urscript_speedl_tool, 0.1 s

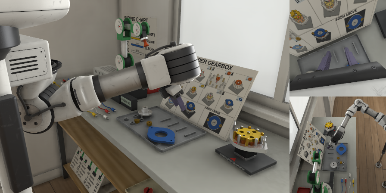R 148 431 1023, 46 87 20, 41 -1 -91, 44. Base. Camera 538, 0 36 93, 100 0 0

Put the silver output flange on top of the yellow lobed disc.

speedl(in_tool([-0.108, -0.246, -0.054, 0.87, 0.47, -1.24]), a=5)
rq_move(154)
set_base([0.000, 0.000, 0.00])
